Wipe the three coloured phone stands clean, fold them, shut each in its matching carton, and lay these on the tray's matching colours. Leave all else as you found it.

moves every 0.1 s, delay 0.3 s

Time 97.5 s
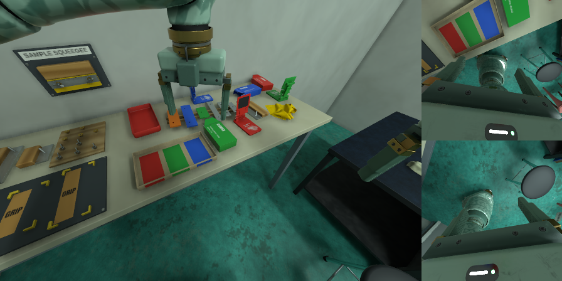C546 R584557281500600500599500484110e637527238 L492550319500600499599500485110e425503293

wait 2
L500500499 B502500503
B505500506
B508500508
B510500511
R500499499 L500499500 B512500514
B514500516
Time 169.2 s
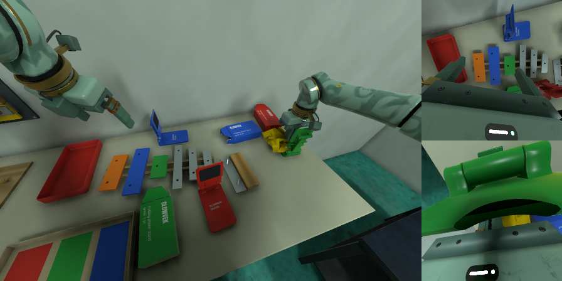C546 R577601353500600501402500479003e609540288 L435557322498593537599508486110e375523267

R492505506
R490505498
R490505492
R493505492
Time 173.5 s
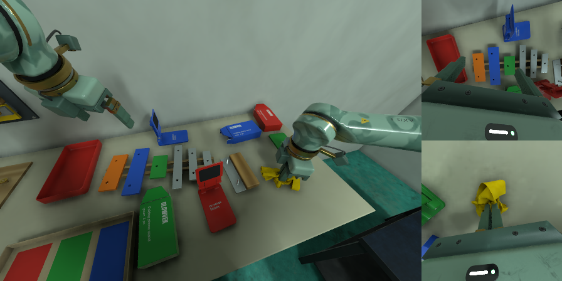C546 R557602310500600500482500402003e620536276 L435557322498593537599508486110e375523266

R500500500500500500540
R500499500500500500515
hold
hold
R500500499
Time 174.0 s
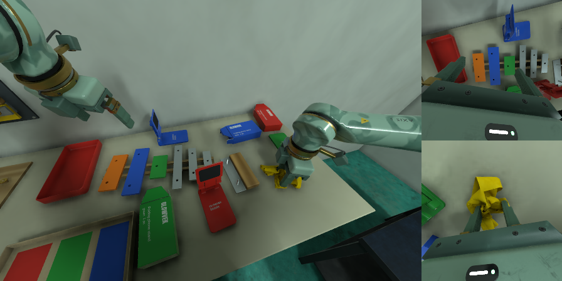C546 R557602310500600500482500402043e620536276 L435557322498593537599508486110e375523266

hold
hold
hold
hold
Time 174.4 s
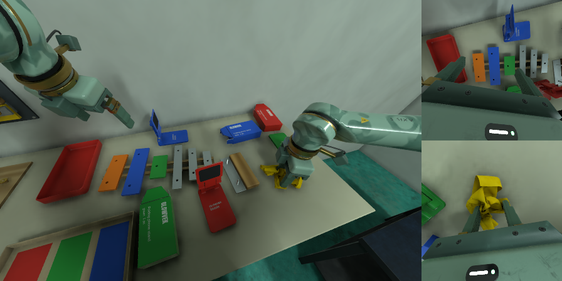C546 R557602310500600500482500402048e620536276 L435557322498593537599508486110e375523266

hold
R502483500500499500500
R505466499500497500500
R513456496500494500500
R522453494500491500460
R528453500500489500460
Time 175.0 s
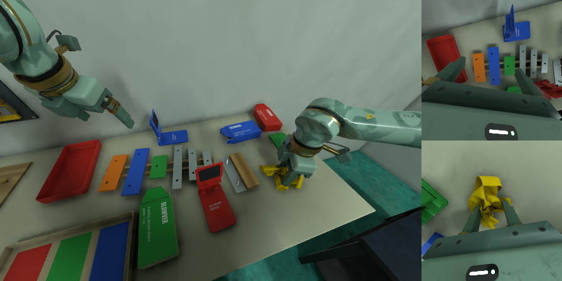C546 R558597310500600500483500401048e620535275 L435557322498593537599508486110e375522266

R529455510500488499467
R523458524500488499500
R516462537500489499500e487476509
R512468546500489499500
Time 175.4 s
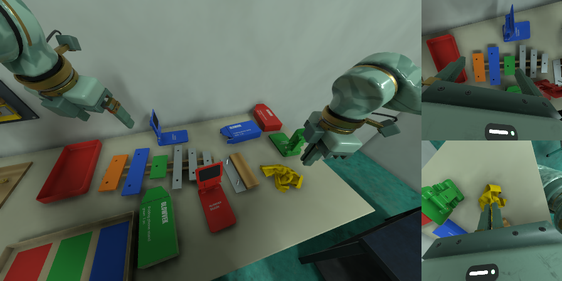C546 R567577309500600501497501400004e625527267 L435557322498593537599508486110e375523266

R509474547500489499500
R507490538500492499500
R505504526501495499500
R503506514
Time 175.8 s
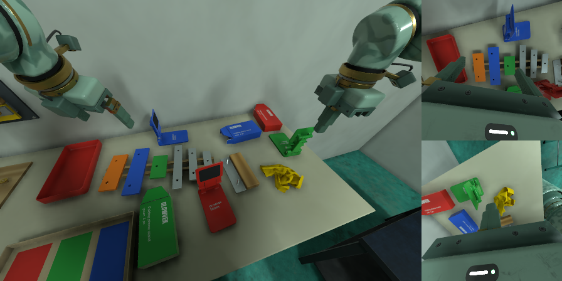C546 R573563323500600500512500401000e621518269 L435557322498593537599508486110e375523266

R501502504501499500500
R500500500
hold
R500502500
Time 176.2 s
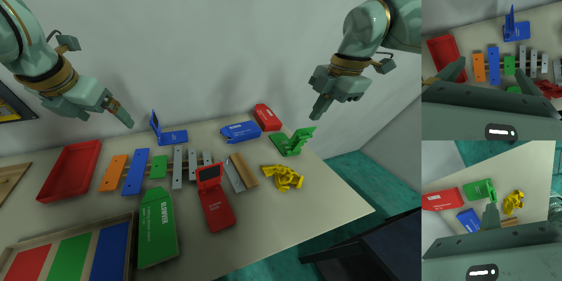C546 R575562335500600500521500402000e615515275 L435557322498593537599508486110e375522266

R500513500
R500523499
R500524499
R499518501
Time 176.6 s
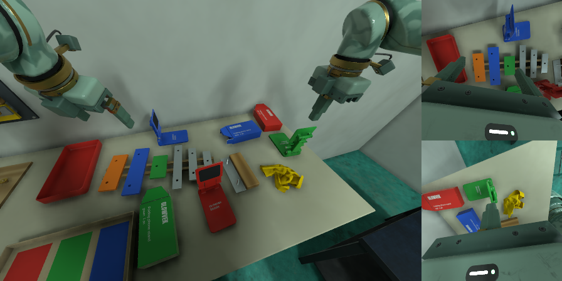C546 R575563335500600500521500402000e616516276 L435557322498593537599508486110e375523266

R498512510
R496510520
R495513527499500499500
R494516529
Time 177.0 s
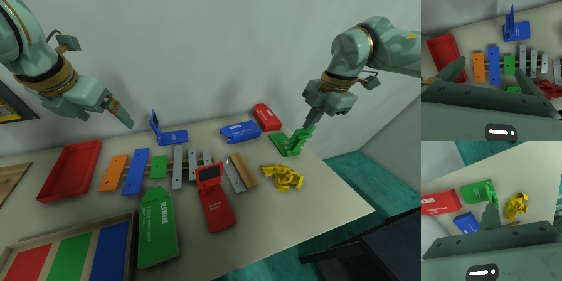C546 R575571336500600501521501402000e617520277 L435557322498593537599508486110e375523266

R495519527
R495520525
R496522522
R496524520
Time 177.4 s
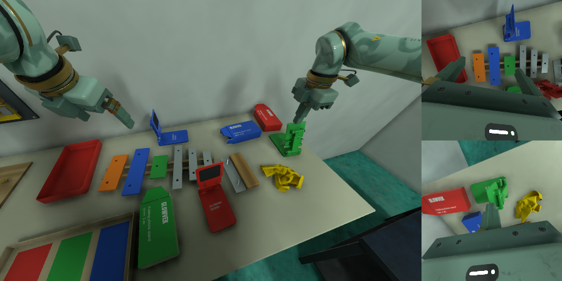C546 R573575348500600500521500402000e609521284 L435557322498593537599508486110e375523266

R497526517
R498527514
R498527510
R499527506
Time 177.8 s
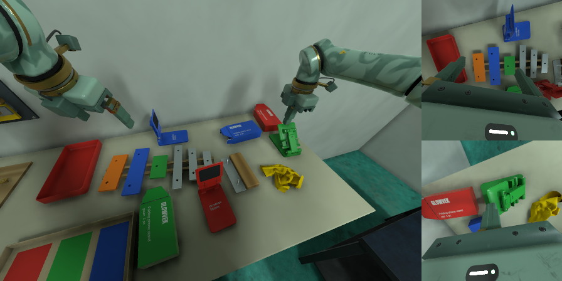C546 R570584358500600500521500402000e601526291 L435557322498593537599508486110e375522266

R499526503
R500523501
R500513500
R500504500
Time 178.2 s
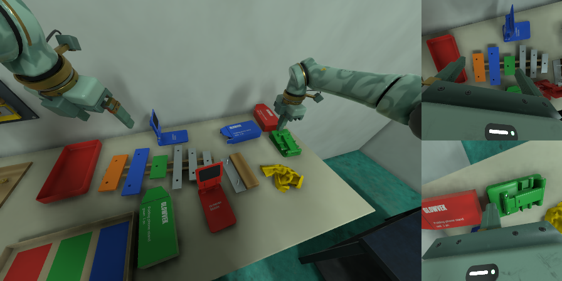C546 R570596362500600499521499402000e596533295 L435557322498593537599508486110e375522266

hold
hold
R495486496500501500500
R488472490500502499500
R477465480499504499500
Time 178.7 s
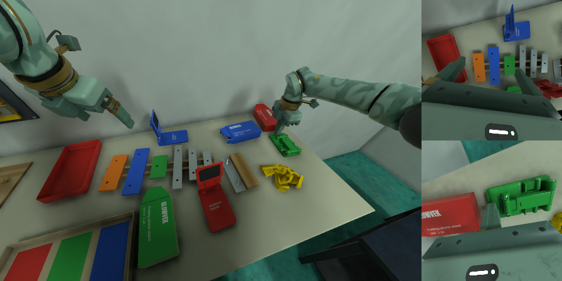C546 R570601362500600500521500402000e596537296 L435557322498593537599508486110e375523266

R466468471498505499500
R460473466498506499500
R458476464498507499500
R457477463498507499500
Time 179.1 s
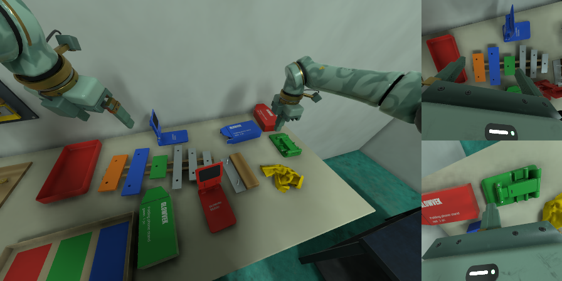C546 R564591357501600499517499402000e597530294 L435557322498593537599508486110e375522266

R456477463497506499500
R456477464497506500500
R456478464497507500500
R456478463497507499500
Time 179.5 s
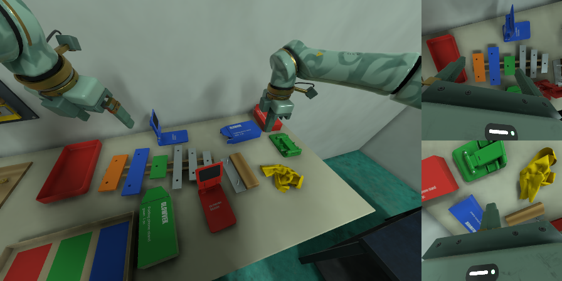C546 R547581342503600497508497400000e596523293 L435557322498593537599508486110e375523266

R457478462497506499500
R457477463497506500500
R456478463498507500500
R456480462498507499500
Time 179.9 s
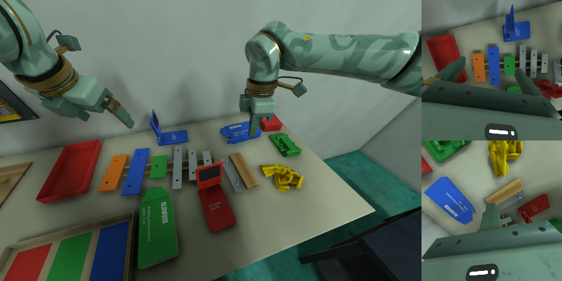C546 R531572329504600494499494400000e589518295 L435557322498593537599508486110e375522266

R458483464497506499500
R466495471497505500500
R476507479
R488508489499501501500
